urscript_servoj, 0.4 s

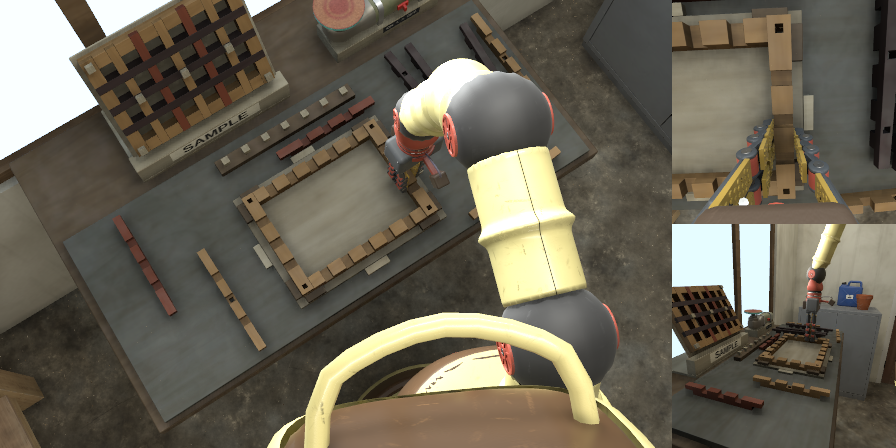R joints -4 30 43 87 1 20 -20, 555 43 59, 0 0 -100, 41 -91 0, 23. Torso joints 410. Camera 73 235 1479, 28 -3 -96, -15 -99 -1
servoj([-0.0781, 0.5210, 0.7441, 1.5184, 0.0110, 0.3535, -0.3548])
rq_move(210)
set_torso([0.410])

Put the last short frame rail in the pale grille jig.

servoj([-0.0769, 0.5332, 0.7460, 1.5100, 0.0126, 0.3472, -0.3571])
rq_move(254)
